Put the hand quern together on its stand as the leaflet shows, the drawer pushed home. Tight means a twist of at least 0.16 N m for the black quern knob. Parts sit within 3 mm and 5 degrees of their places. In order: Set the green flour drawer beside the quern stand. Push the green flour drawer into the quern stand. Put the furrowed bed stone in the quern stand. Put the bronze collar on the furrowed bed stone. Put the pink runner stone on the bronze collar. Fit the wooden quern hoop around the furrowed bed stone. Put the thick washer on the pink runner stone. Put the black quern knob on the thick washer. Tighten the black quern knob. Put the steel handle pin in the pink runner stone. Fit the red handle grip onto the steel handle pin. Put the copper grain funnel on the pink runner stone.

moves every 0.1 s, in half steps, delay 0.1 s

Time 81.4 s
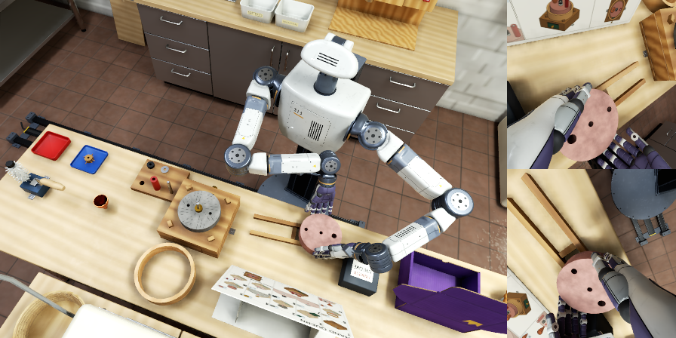C558 R574790377504532405498595532037t555604574i527649589m505662590r482650590l460623585e497755419 L581792368477533592545420540033t556396574i527353593m505341594r482348588l461377585e675750377

Ri499491511r501493510 Li500501501m500509511r499508511l499500499
Rm499487516r501492510 L499502522i500502502m500511513r499510512
R498498478i499491511m499486517 Li499504504m500512514r500511514
R499498475i499490512m499485518r501491510 L498502524i499503503m500513515r500512515l500501499
R498496471i499489513m499483519r501492509 L499502529i499506506m500514516r500513515l500501499
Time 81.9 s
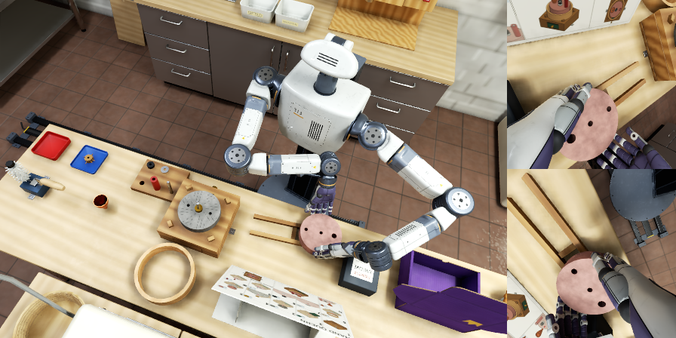C558 R574791377504534406498594534035t555604574i527648591m504660593r481649592l460623585e497755419 L581792368477533591545420541033t556396574i527354593m504341594r482349589l460377585e675749377

R497496469i498488513m499482520 L500502531i499507507m500515517r500514516l500500498
Ri498490512m499481521r501492509 L500502531m500516517r500515517l500500497
R497494469i498489512m499480521r502489512 Li499504506m500517518r500516518l500499496
Ri498487515m500479522r502489513 Li499504506m500517519r500517518
Ri499488514m500478523r502488513 Li499505507m500518519r501518519l500501500
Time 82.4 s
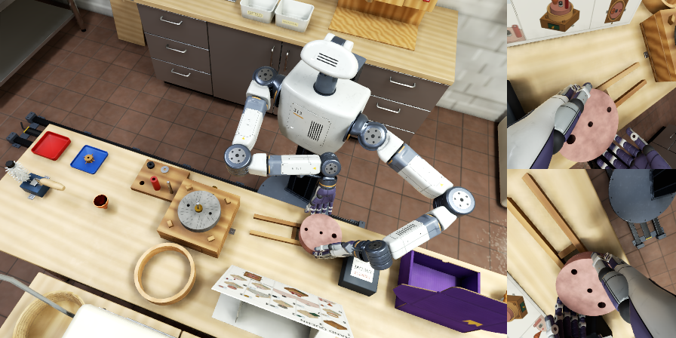C558 R574791377505536407498593536034t555604574i527647592m504659594r481648593l460623585e497755419 L581792369476535591545421542033t556396574i527355594m504341595r482349589l460376582e676749377

Ri499487514m500477524r502489512 Li499505506m501519520r501519520l500501503
R497494469i498487514m500476524r503488513 Li499506507m501517518r501520521
Ri498486515m500476524r503488513 Lm501518519r501521522l500502503
Ri498485515m500476523r503487513 Li498507507m501519520r501522522l500501501
Ri498484515m499474524r503487513 Li498507507m501520520r501523523l500501501
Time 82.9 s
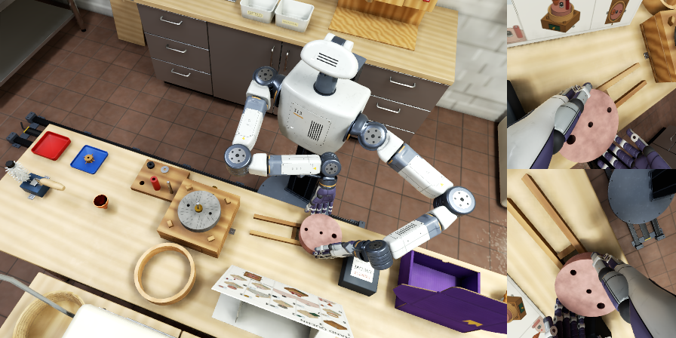C558 R574791377505537407498593537033t555604574i527646594m505658596r482647595l460623585e497755419 L581792368475535590545421543032t556396574i527356595m504342596r482350591l460378585e676749377

Ri498484515m499473524r503487513 L499500533i498506507m501521520r501524523
Ri498484515r503487513 Li498507507m501522521r502525523
Rm500473524 Li499507507m501523521r502526524
Ri497484515 Li499506507r502527524
R495486465m500472524r504487512 L500498538i499507508m502524521r502527524
R495484465i497484515m500471524 L498494539i499506507m502524521r503528524
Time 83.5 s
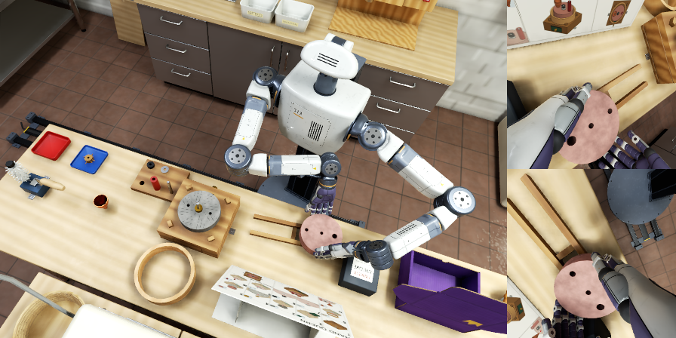C558 R575791378505537407498593537031t555604574i527644596m504656598r481645597l460623585e497755419 L581792368475536590544422544030t556396574i527357597m504344598r481352593l460378585e676749377

R494482466m500471525 L496490540i499506506m502524521r503528524
R492478467i498484515m500470525 L494488541521510499500m502524521r503528524
R490472468i498483515m500470525 L494486544m502524522
R489470467m500469525r505488512 L493484542i500504505m502525522r504529524
R489470467i498483515m501469525r506488512 L491482543i500504505m502526523
